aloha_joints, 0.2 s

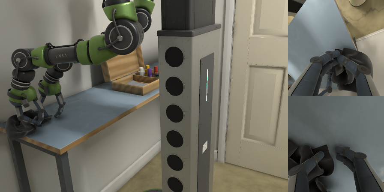R joints -52 17 57 -18 -39 -151, 415 185 18, -4 -2 -100, -83 -56 4, 29, tips 0 -39 145, 12 6 146, -12 6 146. L joints 23 -18 103 -8 -61 -141, 352 311 52, -4 -31 -95, 55 79 -28, 0, tips 0 12 145, 12 1 146, -12 1 146. Torso joints 780. Base. Camera -485 834 443, 53 -78 -33, -83 -55 -4
[0.400, -0.308, 1.789, -0.143, -1.064, -2.466, 0.00, 0.000, 0.012, 0.145, 0.012, 0.001, 0.146, -0.012, 0.001, 0.146, -0.915, 0.300, 0.992, -0.307, -0.682, -2.635, 0.23, 0.000, -0.039, 0.145, 0.012, 0.006, 0.146, -0.012, 0.006, 0.146, 0.780, 0.000, 0.000, 0.000]

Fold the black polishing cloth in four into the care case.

[0.401, -0.307, 1.788, -0.142, -1.065, -2.466, 0.00, 0.000, -0.008, 0.135, 0.012, 0.016, 0.138, -0.012, 0.017, 0.138, -0.928, 0.244, 1.066, -0.302, -0.714, -2.632, 0.18, 0.000, -0.034, 0.145, 0.012, 0.006, 0.146, -0.012, 0.006, 0.146, 0.780, 0.000, 0.000, 0.000]
